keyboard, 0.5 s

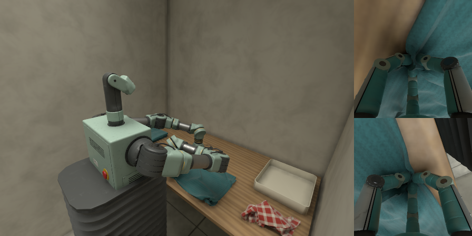R -10 717 851, 0 100 0, -97 0 25, 3, tips 0 -13 143, 7 3 142, -7 3 142. L 160 716 1021, 0 100 0, 26 0 -96, 5, tips 0 13 144, 7 -4 144, -9 -6 144. Base. Camera 1531, 1 36 93, 100 -2 0

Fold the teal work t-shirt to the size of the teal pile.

R> d1 r3 z7 thumb 0 -23 12 index 30 17 21 middle -31 17 21 L> z13
